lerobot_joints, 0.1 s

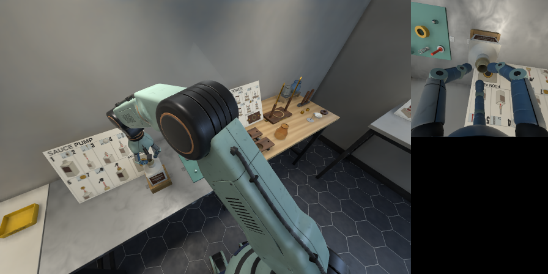R joints -33 37 78 -9 57 -42, 499 308 235, 6 -4 -100, 18 98 -3, 34, tips 0 -25 146, 22 13 147, -22 13 146. Torso joints 285. Base. Camera 48 185 795, 64 -21 -74, -31 -95 0
{"j1.pos": -33.0, "j2.pos": 37.4, "j3.pos": 78.3, "j4.pos": -9.3, "j5.pos": 57.0, "j6.pos": -42.1, "grip.pos": 24, "thumb_x.pos": 0.0, "thumb_y.pos": -24.8, "thumb_z.pos": 146.2, "index_x.pos": 22.1, "index_y.pos": 12.7, "index_z.pos": 147.0, "middle_x.pos": -21.7, "middle_y.pos": 12.9, "middle_z.pos": 146.5, "t1.pos": 284.6, "forward.pos": 0.0, "left.pos": 0.0, "turn_left.pos": 0.0}

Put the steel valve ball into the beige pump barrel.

{"j1.pos": -37.3, "j2.pos": 32.5, "j3.pos": 87.6, "j4.pos": -28.4, "j5.pos": 51.0, "j6.pos": -25.4, "grip.pos": 19, "thumb_x.pos": 0.0, "thumb_y.pos": -21.8, "thumb_z.pos": 145.2, "index_x.pos": 16.1, "index_y.pos": 9.7, "index_z.pos": 145.0, "middle_x.pos": -16.7, "middle_y.pos": 9.9, "middle_z.pos": 144.4, "t1.pos": 284.6, "forward.pos": -0.1, "left.pos": 0.0, "turn_left.pos": 0.0}
